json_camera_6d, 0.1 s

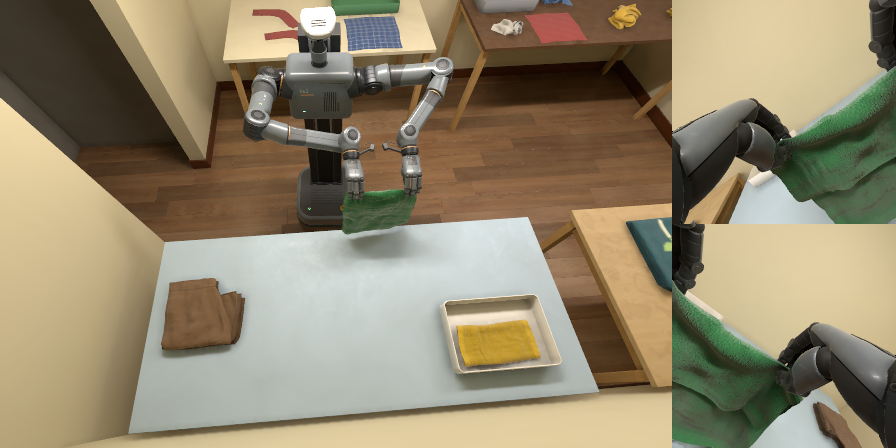R 85 -110 1233, 5 86 50, 7 50 -86, 2, tips 18 41 121, 25 60 124, 6 59 124, -13 54 121. L 276 -125 1237, 5 86 50, -7 -50 86, 1, tips 17 -42 122, 25 -61 125, 6 -60 125, -13 -54 121. Base. Camera 1329, 0 -47 -88
{"right": {"position": [0.085, -0.110, 1.233], "rotation": [0.997, -0.075, 0.034, 0.067, 0.500, -0.864], "gripper": 0.002, "thumb": [0.018, 0.041, 0.121], "index": [0.025, 0.060, 0.124], "middle": [0.006, 0.059, 0.124], "ring": [-0.013, 0.054, 0.121]}, "left": {"position": [0.276, -0.125, 1.237], "rotation": [-0.996, 0.078, -0.036, -0.070, -0.501, 0.862], "gripper": 0.001, "thumb": [0.017, -0.042, 0.122], "index": [0.025, -0.061, 0.125], "middle": [0.006, -0.060, 0.125], "ring": [-0.013, -0.054, 0.121]}, "base": [0.000, 0.000, 0.000]}

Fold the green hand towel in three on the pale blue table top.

{"right": {"position": [0.085, -0.111, 1.233], "rotation": [0.997, -0.075, 0.034, 0.068, 0.499, -0.864], "gripper": 0.000, "thumb": [0.018, 0.049, 0.118], "index": [0.024, 0.052, 0.122], "middle": [0.006, 0.056, 0.123], "ring": [-0.013, 0.054, 0.121]}, "left": {"position": [0.277, -0.124, 1.237], "rotation": [-0.996, 0.078, -0.036, -0.070, -0.501, 0.863], "gripper": 0.000, "thumb": [0.018, -0.051, 0.119], "index": [0.024, -0.051, 0.122], "middle": [0.006, -0.056, 0.123], "ring": [-0.013, -0.055, 0.121]}, "base": [0.000, 0.000, 0.000]}
